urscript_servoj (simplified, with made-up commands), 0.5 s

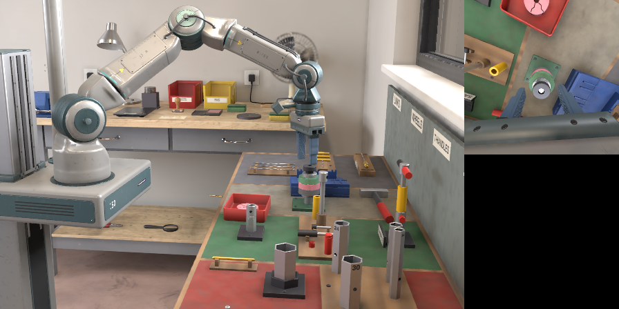R joints -47 51 -48 81 40 64 140, 631 189 142, 3 0 -100, -54 84 -1, 57. Torso joints 564. Base. Camera 755 -1313 522, -21 95 -24, 98 22 0
servoj([-0.8130, 0.8863, -0.8378, 1.4187, 0.6949, 1.1159, 2.4380])
rq_move(122)
set_torso([0.564])
set_base([0.000, 0.000, 0.0000])

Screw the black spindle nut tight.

servoj([-0.9347, 0.5034, -0.7836, 1.9093, 0.6578, 0.6195, 1.8714])
rq_move(97)
set_base([0.000, 0.000, 0.0001])
